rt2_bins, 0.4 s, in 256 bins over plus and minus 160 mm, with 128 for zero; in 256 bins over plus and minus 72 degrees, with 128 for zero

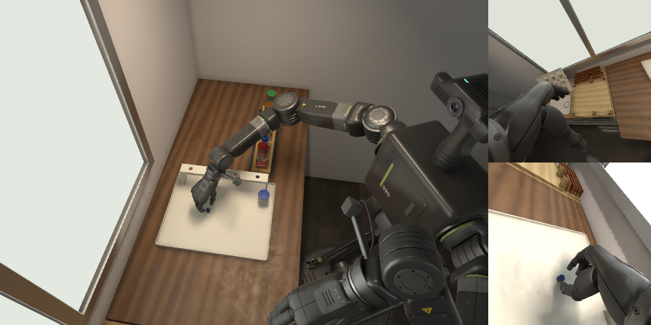R 575 -320 46, 0 0 -100, 87 49 0, 17, tips 15 25 125, 15 69 125, 6 44 74, -10 40 66, -21 39 60. L 479 235 560, 0 0 -100, -100 0 0, 96, tips 15 12 123, 21 -106 124, 4 -106 125, -13 -107 122, -28 -104 102. Base. Camera 618 339 1154, -17 -59 -79, -96 28 0

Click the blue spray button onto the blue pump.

0 128 128 127 128 128 128 211 128 128 128 128 128 128 128 128 128 128 128 128 128 128 128 128 128 128 128 128 128 0 128 128 128 128 128 128 128 128 128 128 128 128 128 128 128 128 128 128
